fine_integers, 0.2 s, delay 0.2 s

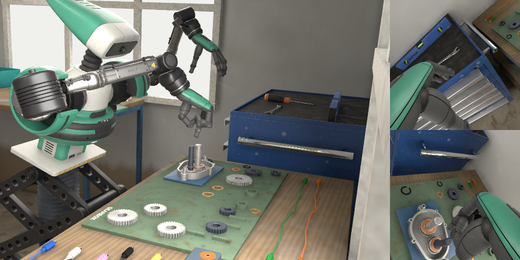R 514 -67 132, 0 1 -100, 79 61 0, 0, tips 21 44 80, 18 48 125, 6 44 74, -10 40 66, -22 39 60. L 379 329 266, 0 0 -100, -100 0 0, 96, tips 15 12 123, 21 -106 124, 4 -106 125, -13 -107 122, -28 -104 102. Base. Camera 963 -1169 422, -37 90 -23, 92 39 5
51395,-6690,13202,-13802,-28148,-69,0,2123,4409,8037,1755,4769,12453,611,4360,7439,-1003,4022,6621,-2217,3861,5952,37930,32941,26582,22206,-22208,4,9600,1504,1199,12309,2109,-10566,12423,401,-10620,12530,-1254,-10690,12154,-2815,-10437,10222,0,0,0

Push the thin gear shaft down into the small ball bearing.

51293,-9299,12670,-13791,-28136,-12,0,2144,4450,8057,1735,4883,12516,593,4362,7523,-1005,4022,6612,-2214,3862,5943,37933,32972,26564,22213,-22211,-2,9600,1504,1199,12309,2109,-10566,12423,401,-10620,12530,-1254,-10690,12154,-2815,-10437,10222,-1,9,3
